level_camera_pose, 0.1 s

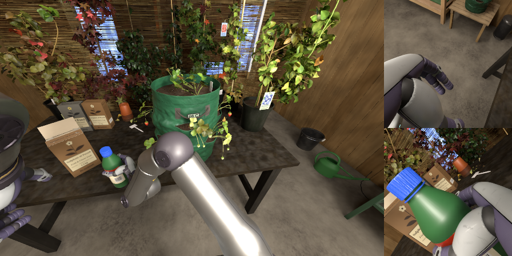R -390 515 397, -99 17 -3, -3 1 100, 54, tips 17 19 136, 26 90 137, 5 88 138, -16 93 134. L -338 270 141, -24 77 59, 51 -41 76, 55, tips 17 -16 137, 26 -87 138, 6 -88 138, -15 -88 134. Camera 660, 0 59 81, 100 0 0
R402629349401517497497501600054t500500500i500500500m500500500r500500500 L415568285476577559551459576055t500500500i500500500m500500500r500500500

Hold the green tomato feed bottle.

R402629344404517480480501598039t503536490i498482498m500485496r500494500 L415568285476577559551459576050t500494500i500503500m500503500r500501500
